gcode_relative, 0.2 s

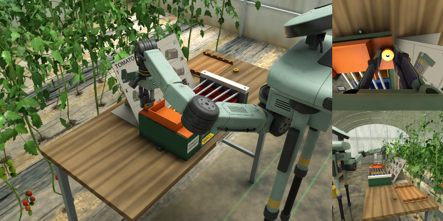R 675 190 144, 0 0 -100, 99 -12 0, 28. Base. Camera -114 1033 957, 51 -62 -59, -77 -64 0

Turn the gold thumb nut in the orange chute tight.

G91 G1 X0.1 Y0.1 Z-0.1 A0.1 B0.0 C-25.7 S22.5
